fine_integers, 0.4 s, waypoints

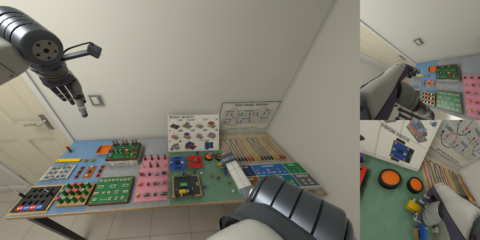R 353 -615 23, 0 0 -100, 44 -90 0, 7, tips 15 30 125, 15 62 126, 6 44 74, -10 40 66, -21 39 59. L 614 -7 589, 0 0 -100, -100 0 0, 96, tips 15 12 123, 21 -106 124, 4 -106 125, -13 -107 122, -28 -104 102. Base. Camera 120 -53 788, 65 -50 -57, -61 -80 0
35300,-61525,2263,-30558,-7102,31,710,1512,3048,12469,1537,6160,12646,638,4356,7413,-1019,4030,6600,-2125,3880,5931,61365,-747,58910,22220,-22196,-3,9600,1508,1197,12309,2107,-10567,12423,400,-10621,12529,-1252,-10688,12155,-2813,-10439,10221,0,0,0

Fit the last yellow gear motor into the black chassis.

35295,-61510,2266,-30561,-7109,45,0,1675,4269,12076,1692,5051,12205,637,4356,7113,-1019,4030,6300,-2075,3930,5681,61337,-755,58919,22218,-22197,3,9600,1508,1197,12309,2107,-10567,12423,400,-10621,12529,-1252,-10688,12155,-2813,-10439,10221,6,12,-3
